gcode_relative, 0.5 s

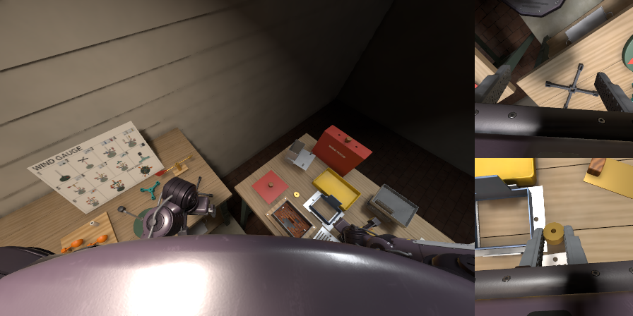R 253 -462 84, 33 -40 -85, -77 -64 0, 25. L 269 148 234, 0 0 -100, 0 100 0, 110. Base. Camera 122 -1 843, 54 1 -84, 1 -100 0

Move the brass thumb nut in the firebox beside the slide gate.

T1 G91 G1 X-14.2 Y-62.1 Z-40.4 A-18.7 B-14.3 C2.4 S15.7
